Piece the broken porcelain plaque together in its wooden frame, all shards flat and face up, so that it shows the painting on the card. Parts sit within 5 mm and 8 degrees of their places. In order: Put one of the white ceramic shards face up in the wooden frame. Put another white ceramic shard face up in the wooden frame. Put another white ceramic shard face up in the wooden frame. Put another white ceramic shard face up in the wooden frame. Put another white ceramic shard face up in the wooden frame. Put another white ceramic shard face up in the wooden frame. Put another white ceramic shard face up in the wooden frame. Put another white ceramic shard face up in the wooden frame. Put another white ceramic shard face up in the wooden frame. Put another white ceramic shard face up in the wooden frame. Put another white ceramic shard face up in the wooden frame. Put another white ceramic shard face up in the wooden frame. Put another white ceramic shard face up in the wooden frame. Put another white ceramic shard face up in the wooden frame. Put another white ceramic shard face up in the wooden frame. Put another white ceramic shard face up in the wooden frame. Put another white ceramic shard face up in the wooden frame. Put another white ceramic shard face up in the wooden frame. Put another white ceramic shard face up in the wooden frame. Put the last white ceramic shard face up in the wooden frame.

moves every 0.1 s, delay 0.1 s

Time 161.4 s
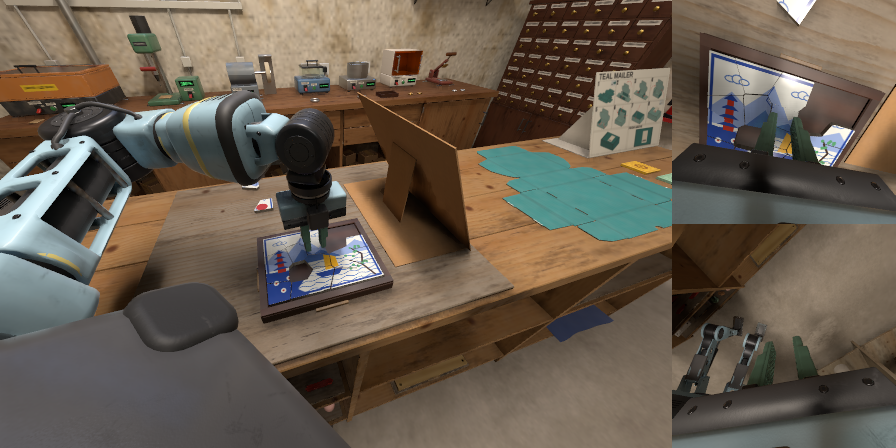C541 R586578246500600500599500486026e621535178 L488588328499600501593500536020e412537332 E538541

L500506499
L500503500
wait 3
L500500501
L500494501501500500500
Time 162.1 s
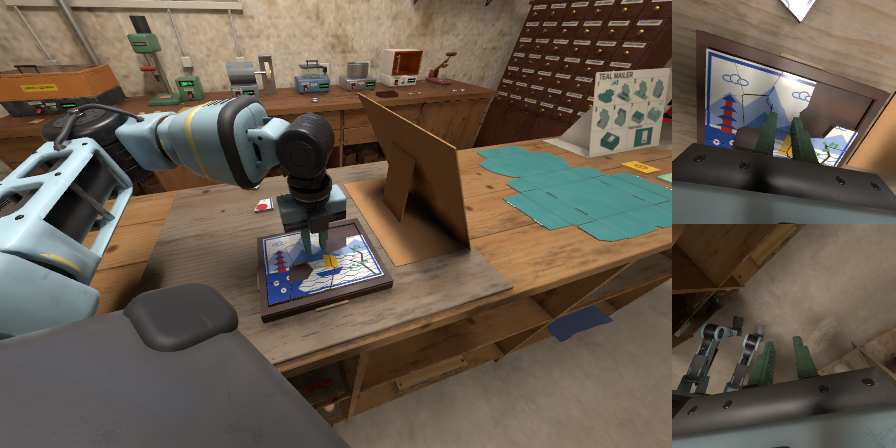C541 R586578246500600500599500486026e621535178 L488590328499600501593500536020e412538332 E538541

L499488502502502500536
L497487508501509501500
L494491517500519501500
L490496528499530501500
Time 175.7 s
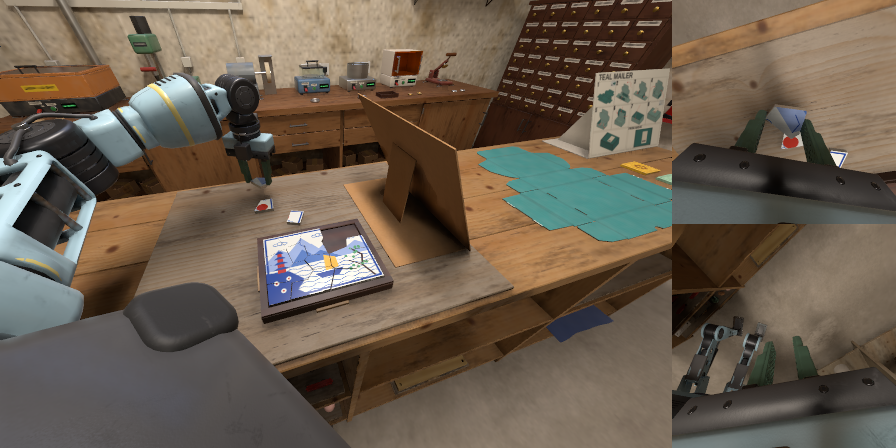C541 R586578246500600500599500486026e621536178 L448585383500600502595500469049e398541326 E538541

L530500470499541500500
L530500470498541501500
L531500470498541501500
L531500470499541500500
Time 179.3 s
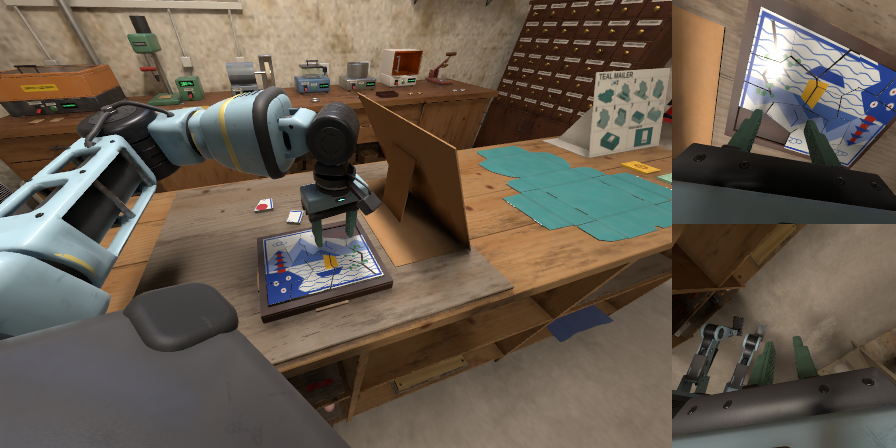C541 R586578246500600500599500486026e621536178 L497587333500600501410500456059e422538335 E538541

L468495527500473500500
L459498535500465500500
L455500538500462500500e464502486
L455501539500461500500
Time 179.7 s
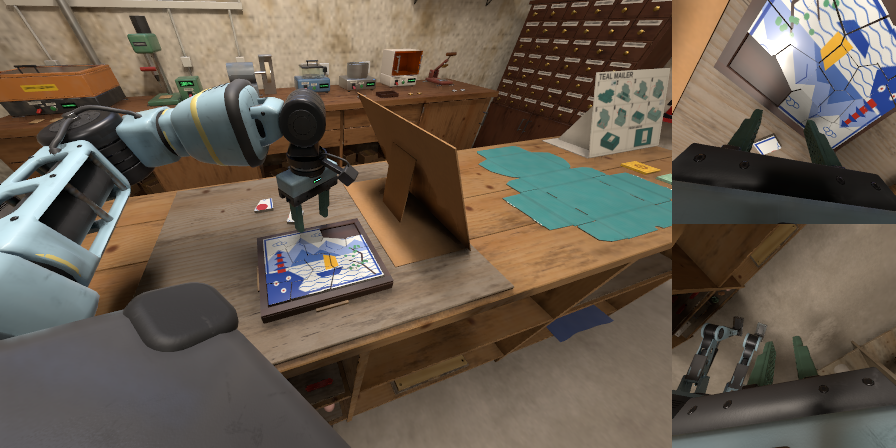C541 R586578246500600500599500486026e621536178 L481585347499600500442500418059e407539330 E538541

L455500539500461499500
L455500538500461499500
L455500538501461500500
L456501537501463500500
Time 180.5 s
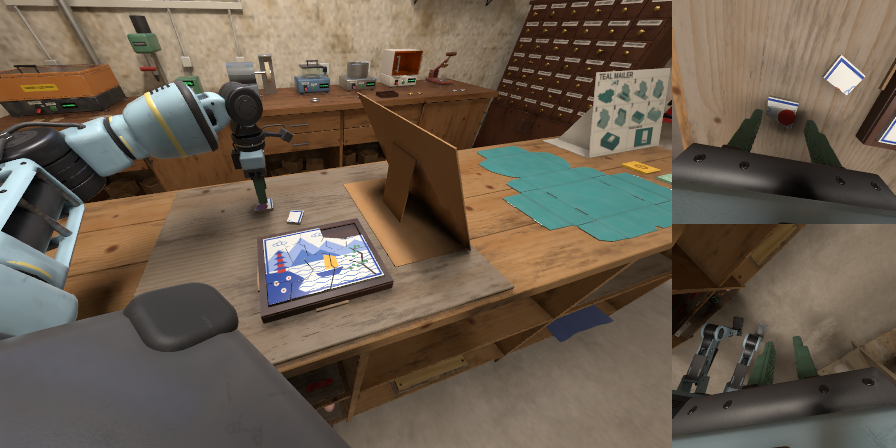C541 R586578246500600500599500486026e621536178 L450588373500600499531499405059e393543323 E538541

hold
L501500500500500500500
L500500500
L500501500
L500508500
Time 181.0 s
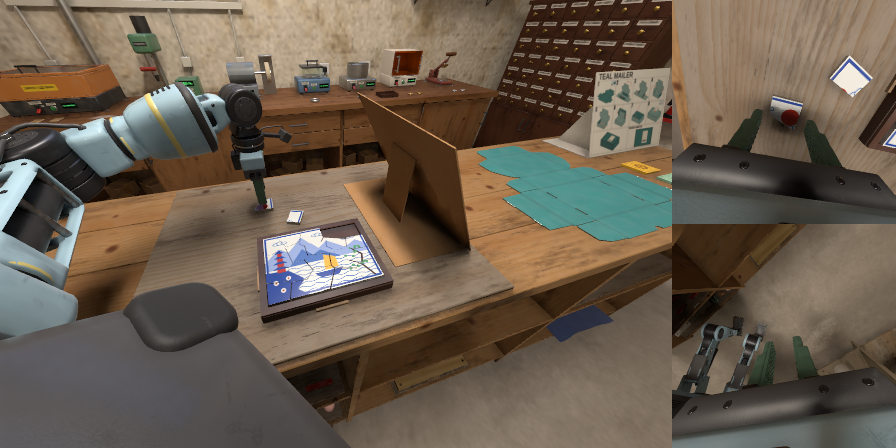C541 R586578246500600500599500486026e621536178 L449588373500600500531500405059e393543323 E538541

L501516500
L500518500e498501499
L500515500e497500499
L500508500
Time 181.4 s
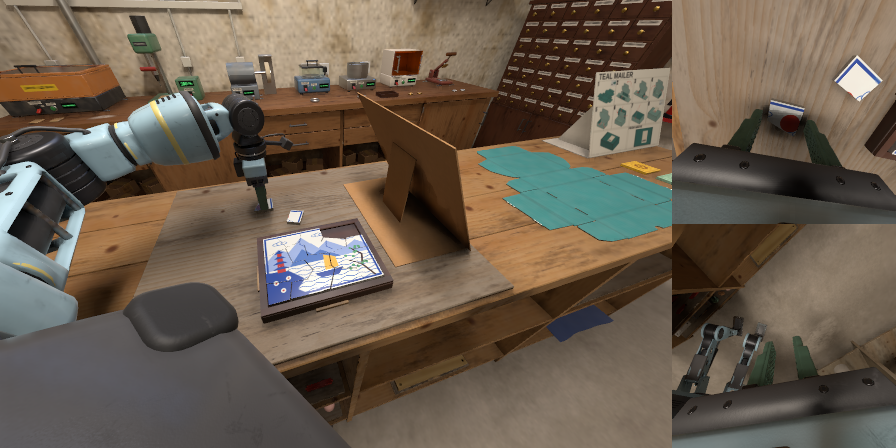C541 R586578246500600500599500486026e621536178 L449594373500600500531500405059e393544323 E538541

hold
hold
L500500500500500500460
L500500500500500500460
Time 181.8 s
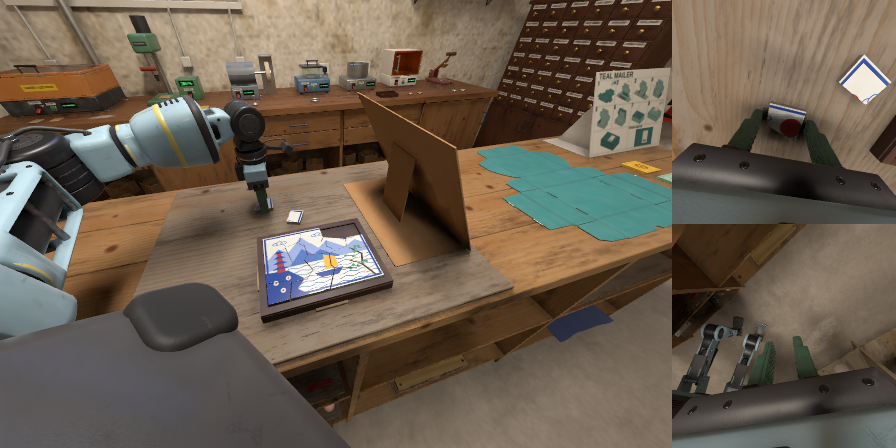C541 R586578246500600500599500486026e621536178 L449595373500600500531500405059e393544323 E538541

L500500500500500500460
L500500500500500500460
L500500500500500500490
L500500500500500500490
L500500500500500500490
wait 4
L500488500
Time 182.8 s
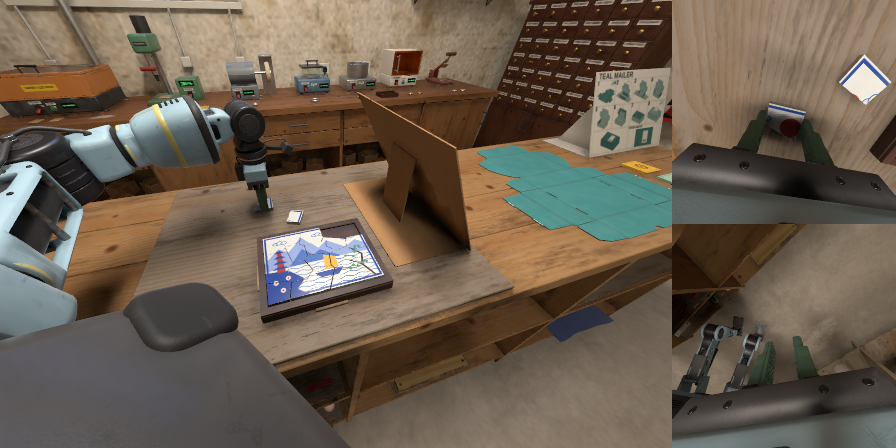C541 R586578246500600500599500486026e621536178 L449595373500600500531500405046e393544323 E538541

L501477499500498501500
L509475494500491501500
L519480487500482500500
L531488479501472499500
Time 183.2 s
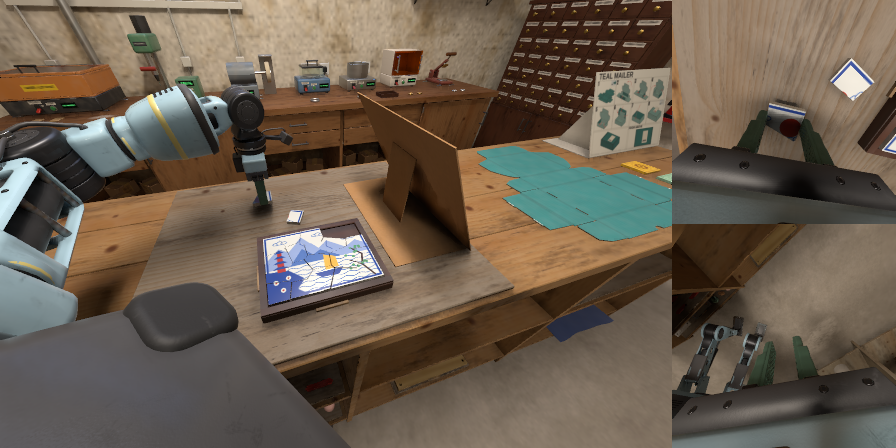C541 R586578246500600500599500486026e621536178 L451588372499600500537500407046e394542324 E538541

L539496473501464499500e514495507
L542500471500460499500e517493509
L542500471500460499500
L542500471500460499500
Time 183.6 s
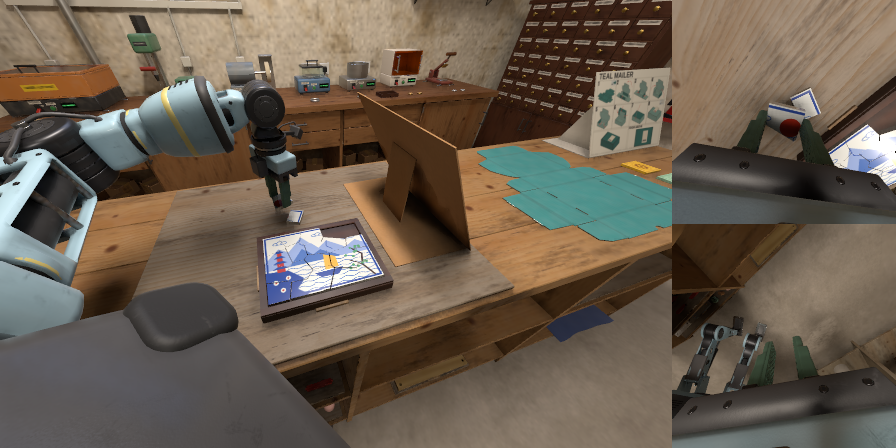C541 R586578246500600500599500486026e621536178 L466585362499600500576501436046e400540327 E538541

L542501470500459498500
L542500470501458498500e527493510
L543500470501458499500e530490510
L537501474501464499500
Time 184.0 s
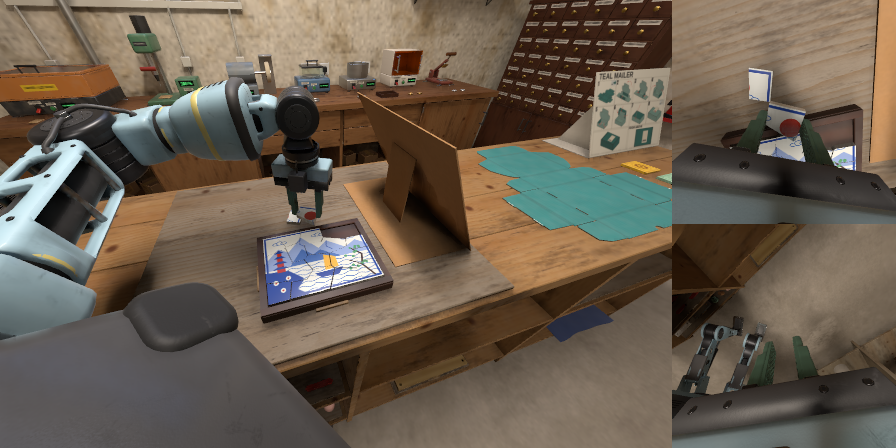C541 R586578246500600500599500486026e621536178 L484585349500600500600500491046e411538332 E538541

L528504480500473499500
L516505489500484499500
L506502496500493499500
hold
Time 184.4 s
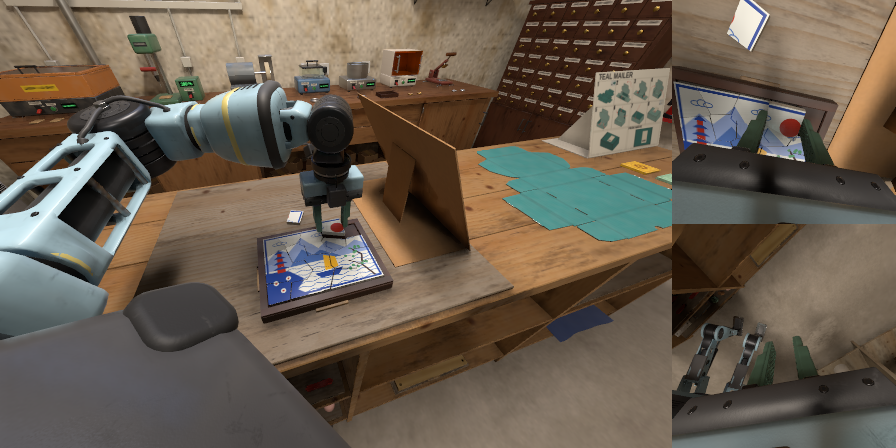C541 R586578246500600500599500486026e621536178 L497587341500600501595500531046e421536335 E538541

hold
L500501500
L500503499499501500500
hold
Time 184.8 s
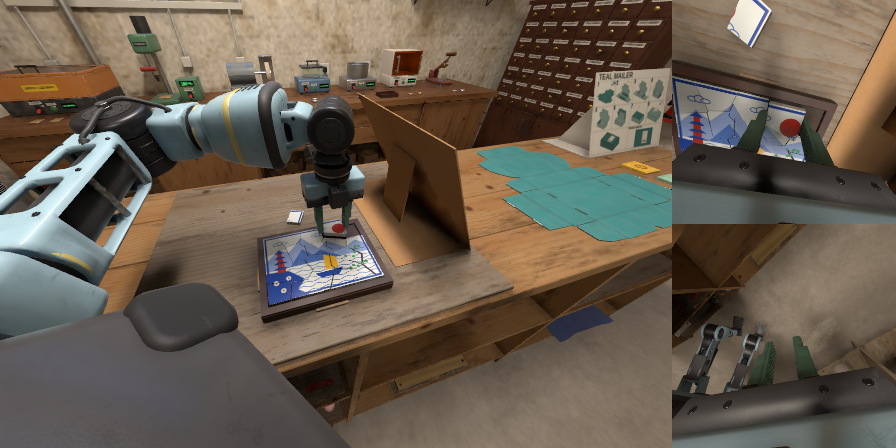C541 R586578246500600500599500486026e621536178 L497587340500600501595500533046e421537335 E538541

L499501500
L499504500
L500508500
hold
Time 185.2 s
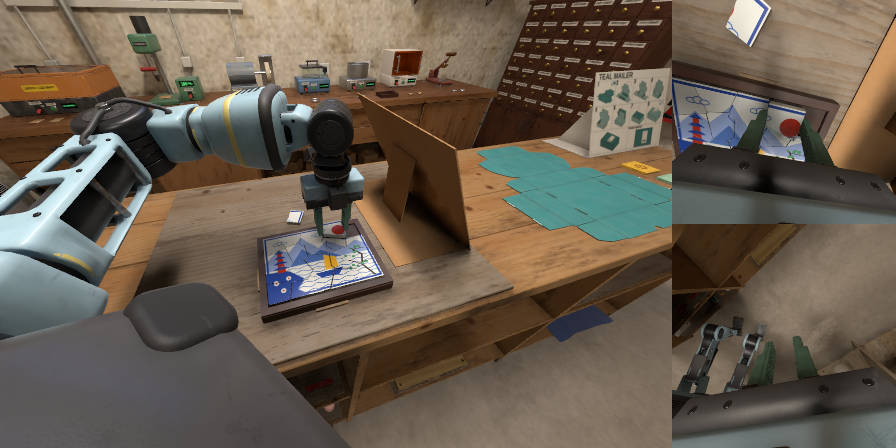C541 R586578246500600500599500486026e621536178 L497588340500600500595500532046e421537335 E538541

hold
hold
L500500500501500500510
L500500500500500500506
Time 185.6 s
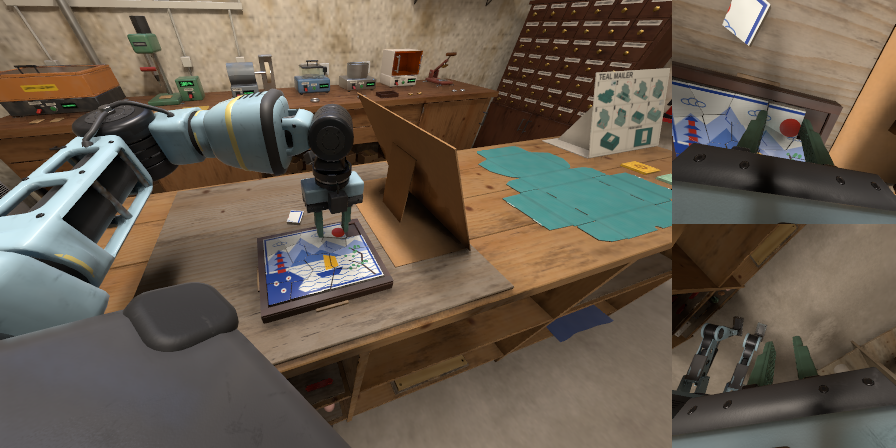C541 R586578246500600500599500486026e621536178 L497590340500600500595500532046e421538335 E538541

hold
hold
L500499500
L500494500501500501500
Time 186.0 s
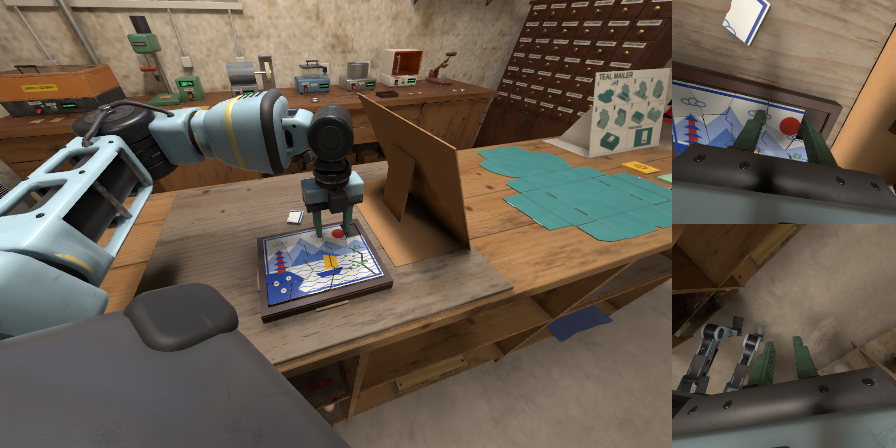C541 R586578246500600500599500486026e621536178 L497590340500600500595500532052e421538335 E538541

L499489502502501501495
L492489507501504500500
L483492514500507500500
L473495522500512500500
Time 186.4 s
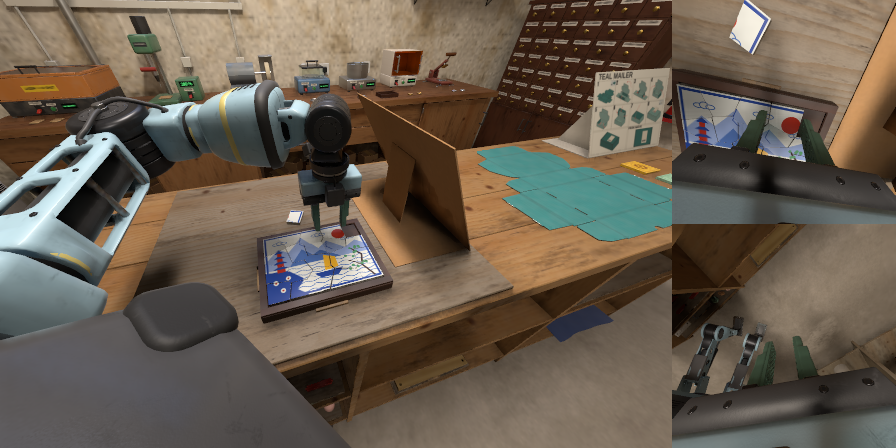C541 R586578246500600500599500486026e621536178 L493585343500600501596500526047e418537334 E538541

L466498529499516501500e474502492
L463500531499518501500e474503491
L464501530500517500500e476505491
L470506525500514500500e482506493
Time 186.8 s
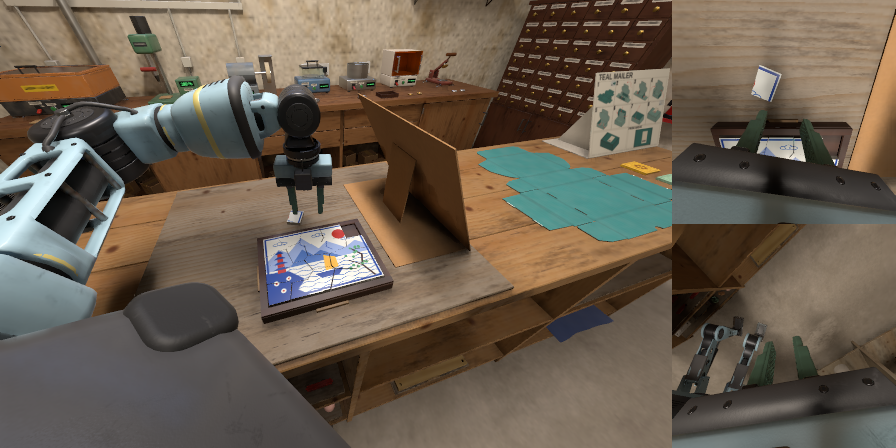C541 R586578246500600500599500486026e621536178 L480585354500600500600500505047e409538331 E538541

L479510518500510501500
L489509509500506501500
hold
hold
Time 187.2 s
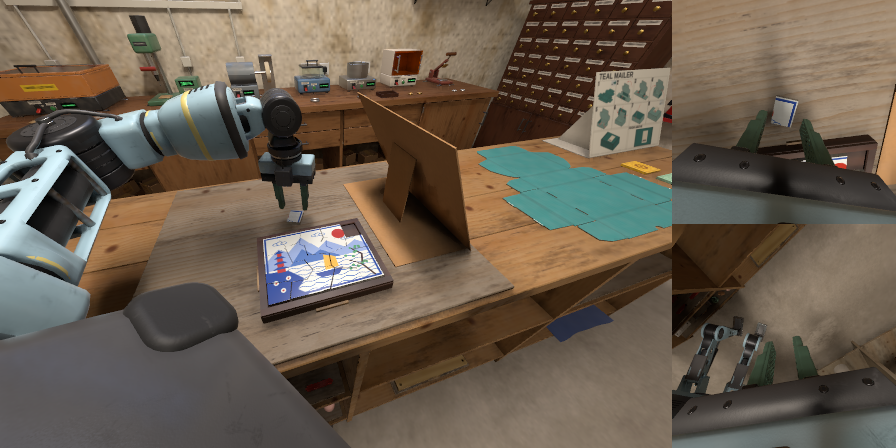C541 R586578246500600500599500486026e621536178 L472588361500600500600500492047e403540329 E538541

hold
L500500500
L500501500
L500509500
L500517500
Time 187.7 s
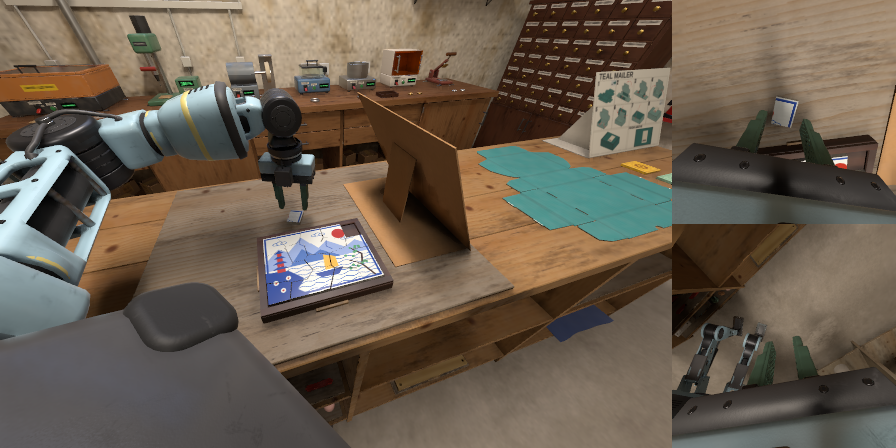C541 R586578246500600500599500486026e621536178 L472588360500600501600500492047e403540329 E538541

L500518500
L500514500
L500508500
L500503500
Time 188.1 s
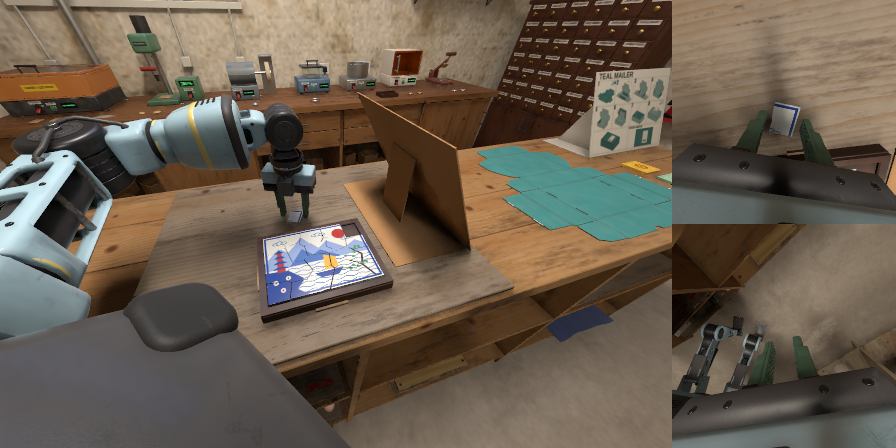C541 R586578246500600500599500486026e621536178 L472595361500600500600500492047e403542329 E538541

hold
L500500500499500500460
L500500500499500500460
L500500500500500500460
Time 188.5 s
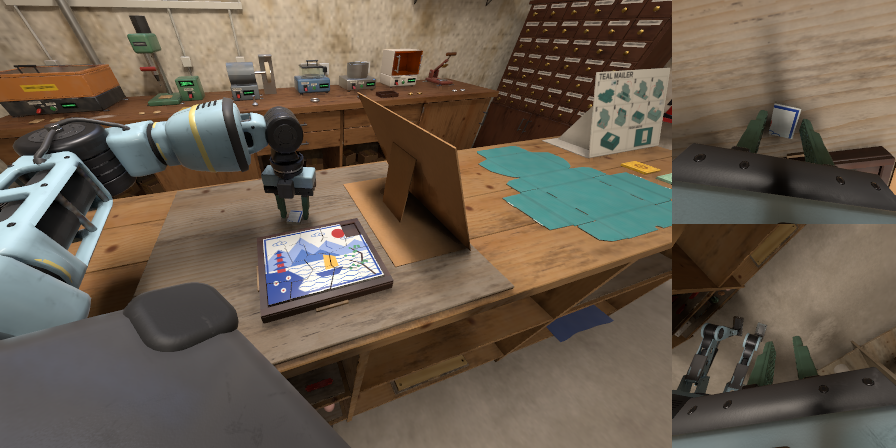C541 R586578246500600500599500486026e621536178 L472595361500600500600500492034e403542329 E538541

hold
hold
hold
L500488500501500500500
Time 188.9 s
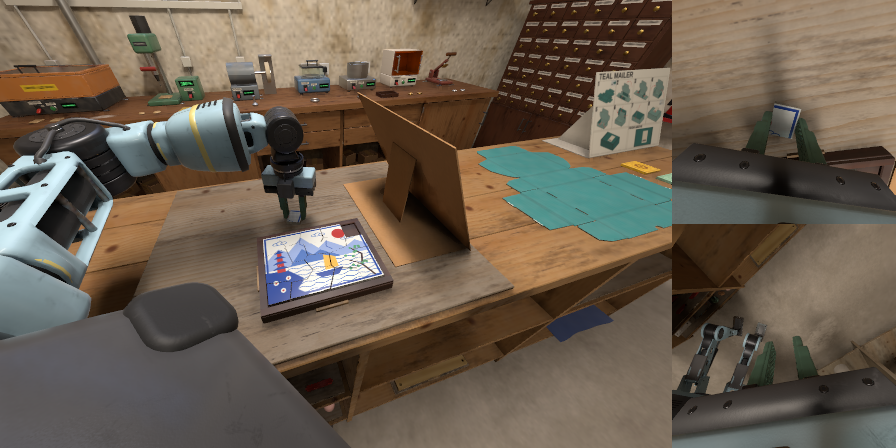C541 R586578246500600500599500486026e621536178 L472595361500600500600500492033e403542329 E538541

L502477500501499500500
L512475495501496499500
L524480488500493500500e517489506
L538488481500488500500e527488510
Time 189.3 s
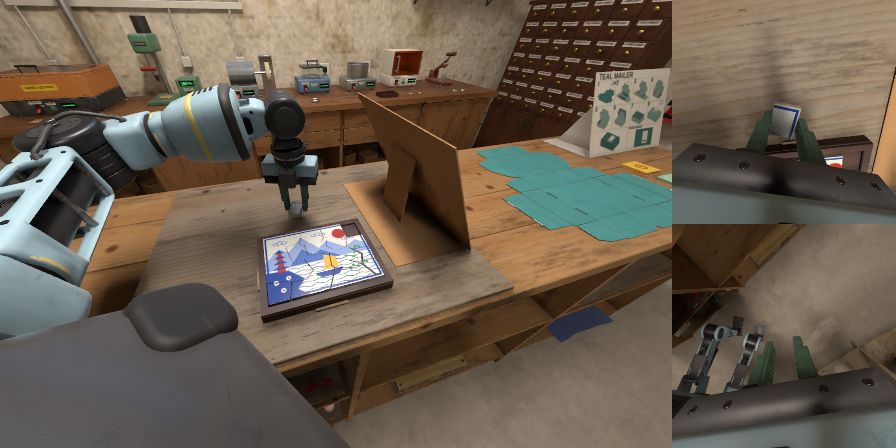C541 R586578246500600500599500486026e621536178 L476587359500600501600500496033e405540329 E538541

L548496475500485500500e536490512
L553501472499483499500
L552501473499484499500
L543502478500487499500
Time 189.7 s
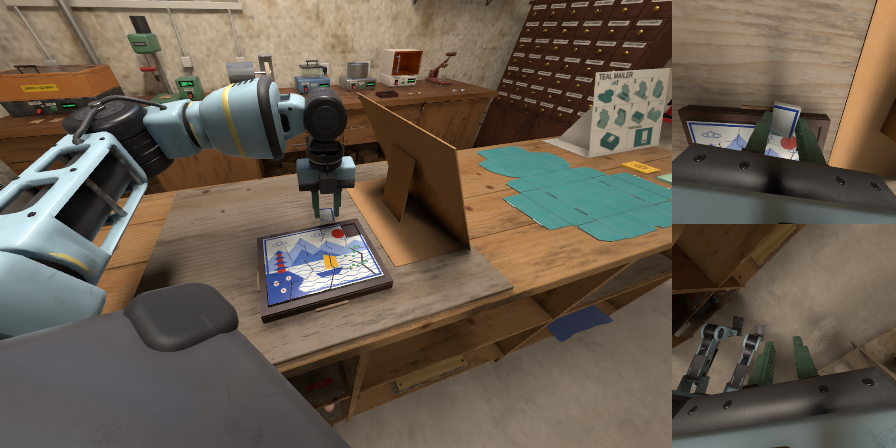C541 R586578246500600500599500486026e621536178 L496585349500600500598500518033e419536334 E538541

L531504484500490499500
L516503492500494499500
hold
hold
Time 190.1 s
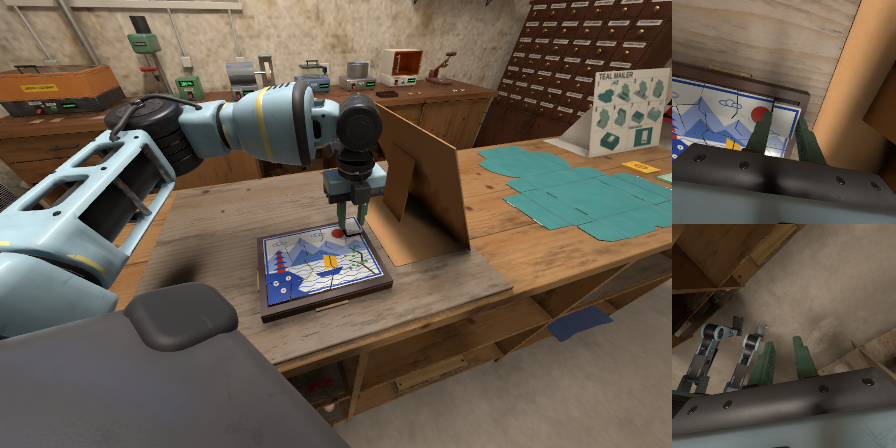C541 R586578246500600500599500486026e621536178 L507587343500600500595500530033e431536336 E538541

hold
L499502500
L499504500
hold
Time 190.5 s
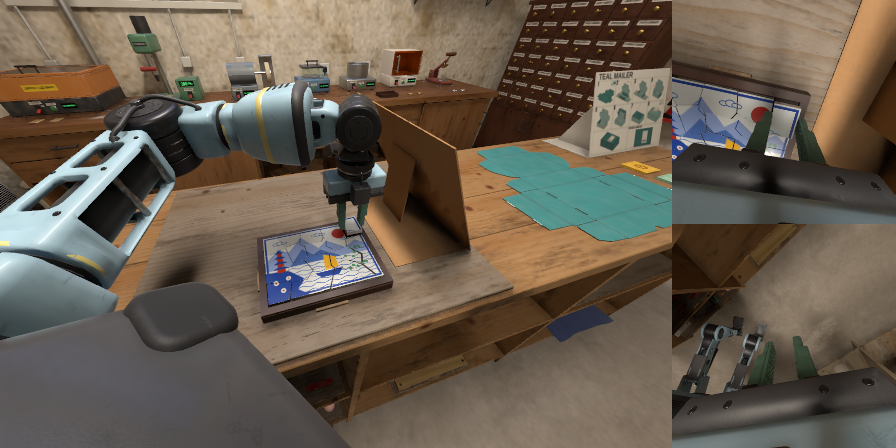C541 R586578246500600500599500486026e621536178 L507587343500600500595500530033e431536336 E538541

L500501500
L500504500e501499500
L500507500e500498499
L500505500
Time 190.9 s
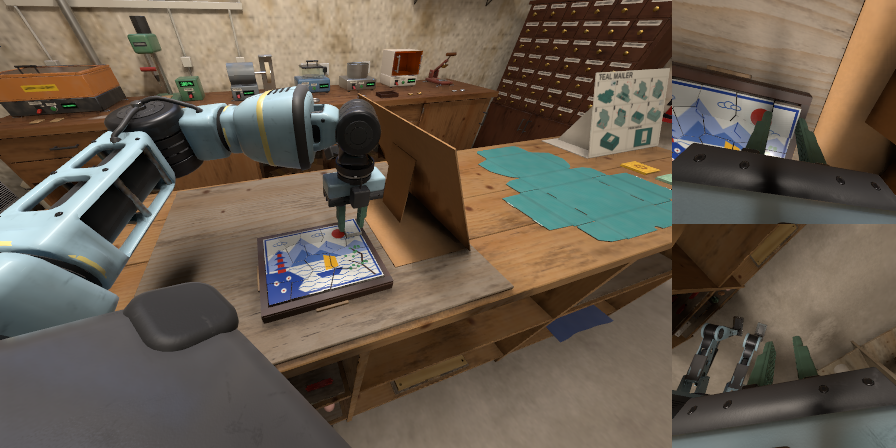C541 R586578246500600500599500486026e621536178 L507589343500600500595500530033e431536336 E538541

hold
hold
hold
L500501500500500500510
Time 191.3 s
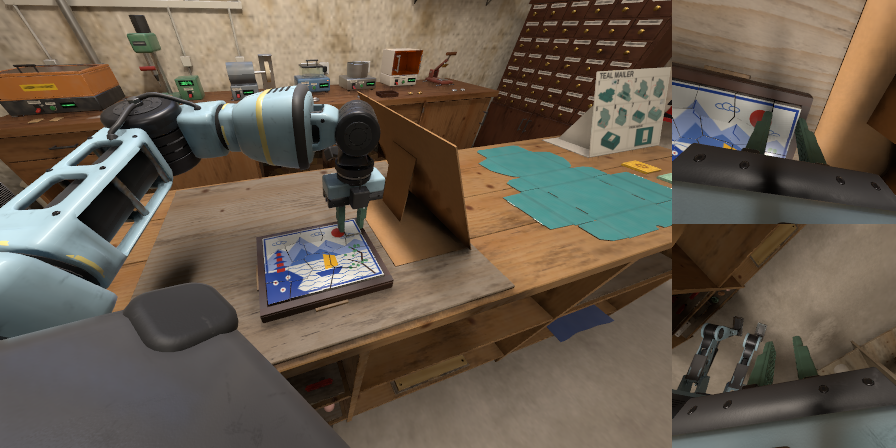C541 R585577246500600500599500486026e621536178 L507589343500600500595500530033e431535336 E538541

L500500500500500500506
hold
L500497500
L500495501501500501477
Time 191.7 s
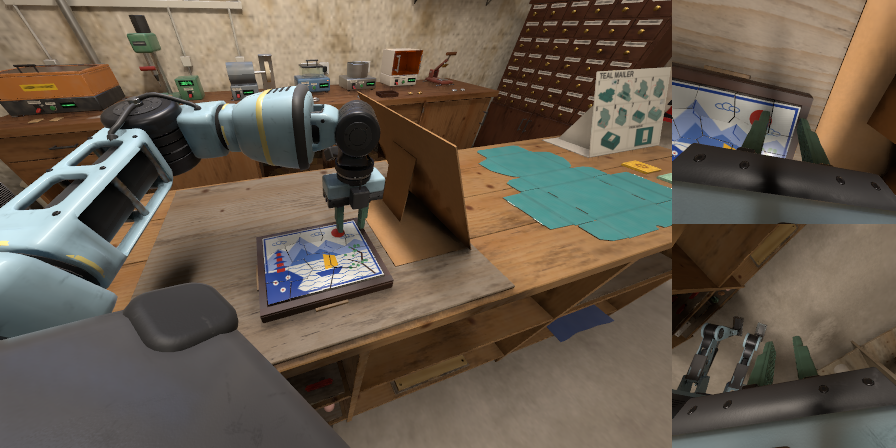C541 R585577246500600500599500486026e621536178 L507588343500600500595500530039e431535336 E538541

hold
L500499500
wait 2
L500504500
L500507500
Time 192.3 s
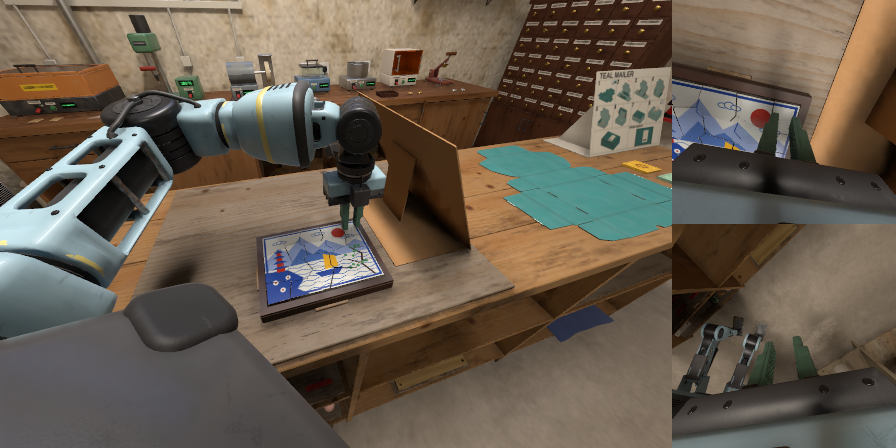C541 R585577246500600500599500486026e621536178 L507588343499600501595500530016e431535336 E538541

L500506500
hold
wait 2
L500501500
L500495500501500500500
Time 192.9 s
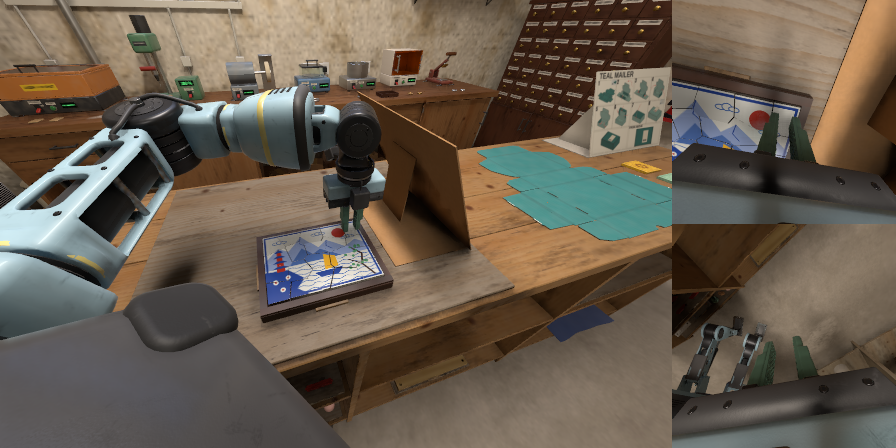C541 R585577246500600500599500486026e621536178 L507589343500600501595500530016e431536336 E538541

L498488502501500501540
L491487509501500501540
L483490518500500500540
L471492529499500500540
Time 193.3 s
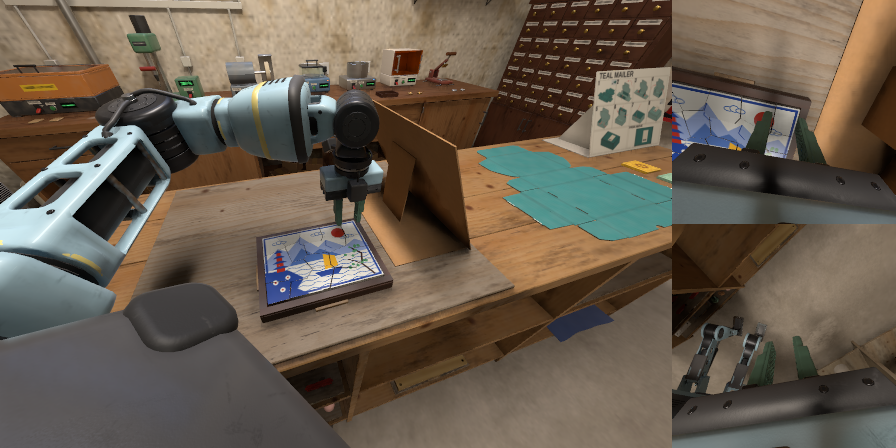C541 R585577246500600500599500486026e621536178 L504585346499600503595500530040e430534336 E538541

L462492538499500500540
L459491541499500500540e472501494
L459490541499500500534e477499494
L459489541e480499494
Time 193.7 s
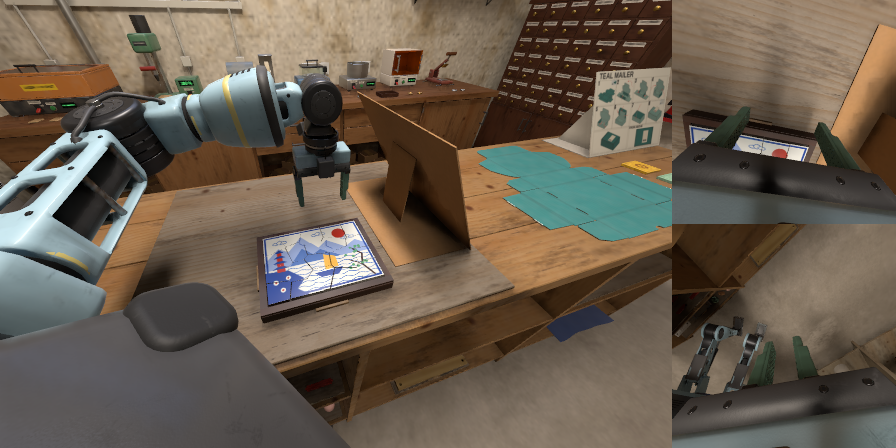C541 R586578246500600500599500486026e621536178 L489582361500600501595500530098e420536334 E538541

L460491540e485498495
L467492533500500500500
L477494523
L488497512
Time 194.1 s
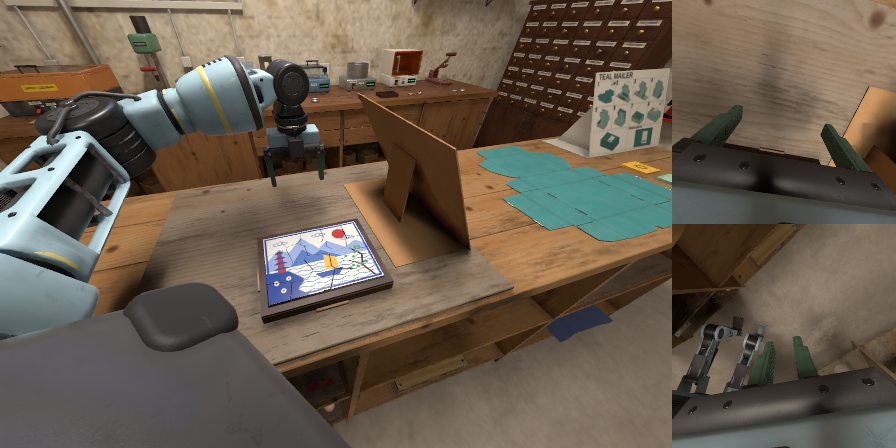C541 R586578246500600500599500486026e621536178 L472578378500600500595500530110e412536332 E538541

hold
hold
hold
hold
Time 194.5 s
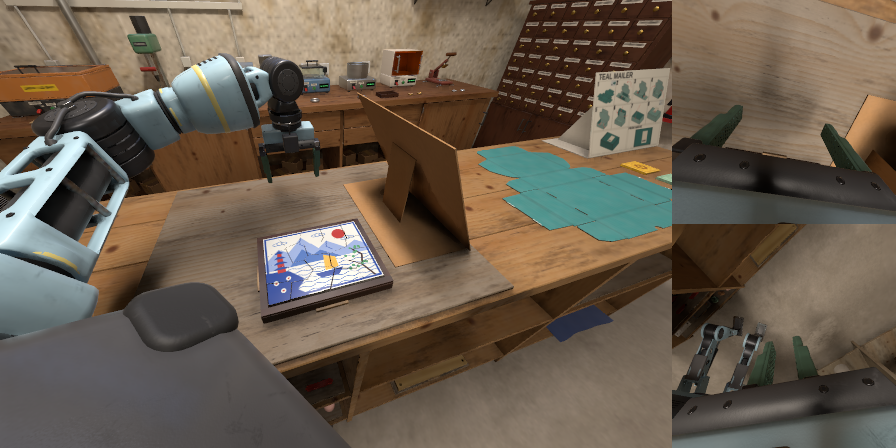C541 R586578246500600500599500486026e621536178 L471578379500600500595500530110e412536332 E538541

R500500500500500500540
R500500500500500500540
R500500500500500500540
R500500500500500500540
R500500500500500500540
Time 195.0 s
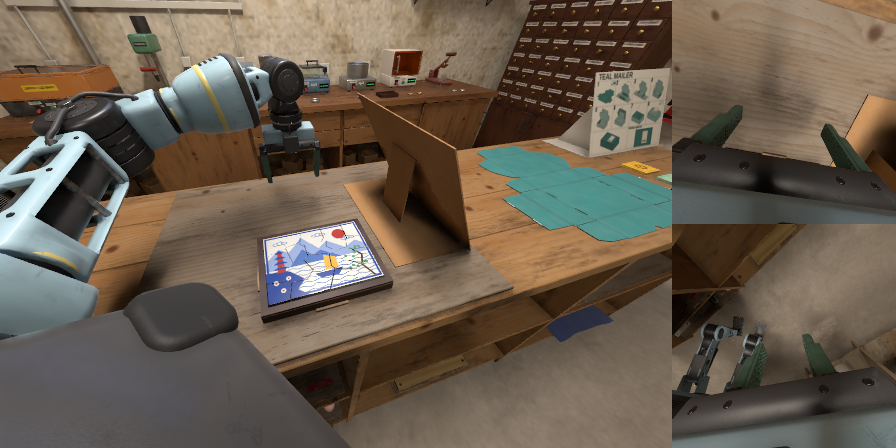C541 R586578246500600500599500486058e621536178 L471578379500600500595500530110e412536332 E538541

R500500500500500500537
hold
hold
hold
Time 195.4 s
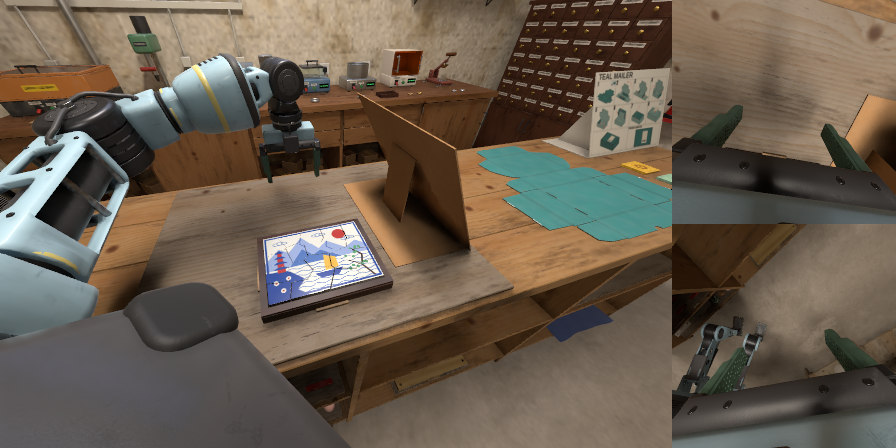C541 R586578246500600500599500486110e621536178 L471578379500600500595500530110e412536332 E538541

hold
hold
hold
hold
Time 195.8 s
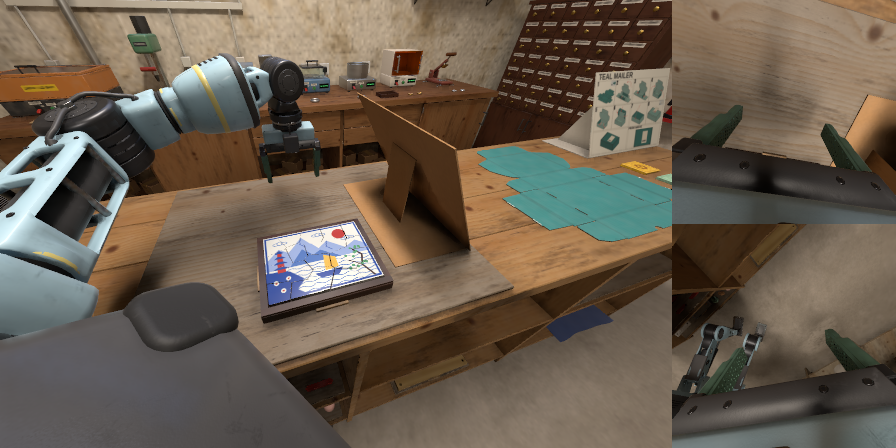C541 R586578246500600500599500486110e621536178 L471578379500600500595500530110e412536332 E538541

hold
hold
hold
hold
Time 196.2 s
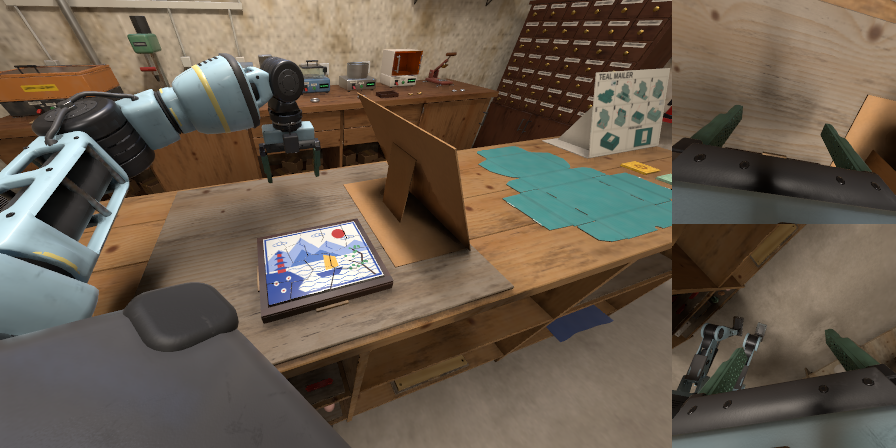C541 R586578246500600500599500486110e621536178 L471578379500600500595500530110e412536332 E538541

done
